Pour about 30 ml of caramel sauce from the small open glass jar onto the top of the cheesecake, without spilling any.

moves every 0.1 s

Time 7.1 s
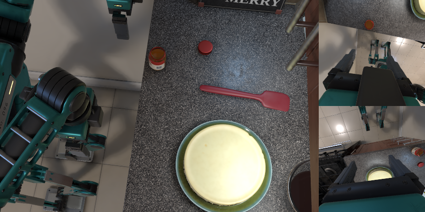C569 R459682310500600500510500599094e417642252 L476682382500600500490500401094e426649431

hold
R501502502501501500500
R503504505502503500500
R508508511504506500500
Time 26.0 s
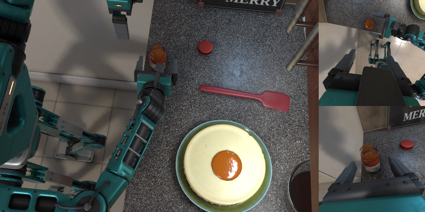C569 R495740383509542590600500491093e458710270 L476682382500600500490500401094e426649431

R496476462
R496473464
R496473469
R497477477
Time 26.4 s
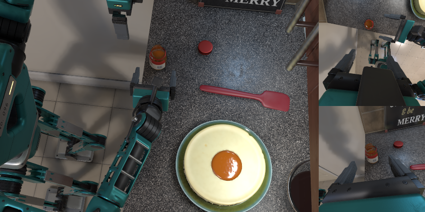C569 R494729369509542590600500491093e455703255 L476682382500600500490500401094e426649431

R499484485
R499492492
R500497497
hold
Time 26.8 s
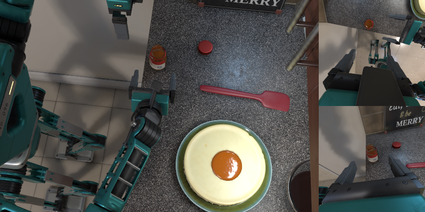C569 R494726365508542590600500491093e454701251 L476682382500600500490500401094e426649431

R500500500
hold
hold
hold
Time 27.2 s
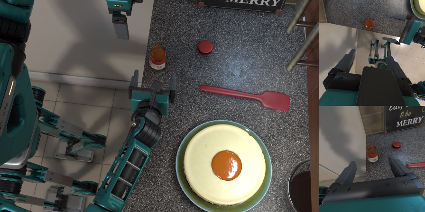C569 R494726366508542590600500491093e454701251 L476682382500600500490500401094e426649431

hold
hold
hold
hold
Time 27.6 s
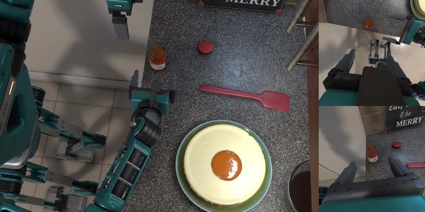C569 R494726365508542590600500491093e454701251 L476682382500600500490500401094e426649431

hold
hold
hold
hold
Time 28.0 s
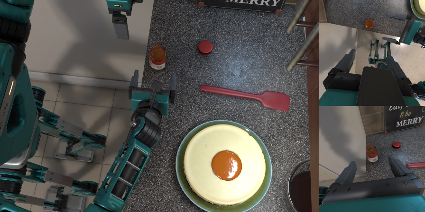C569 R494726365508542590600500491093e454701251 L476682382500600500490500401094e426649431

hold
hold
hold
hold
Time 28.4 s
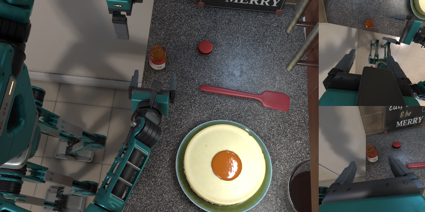C569 R494726365508542590600500491093e454701251 L476682382500600500490500401094e426649431

done
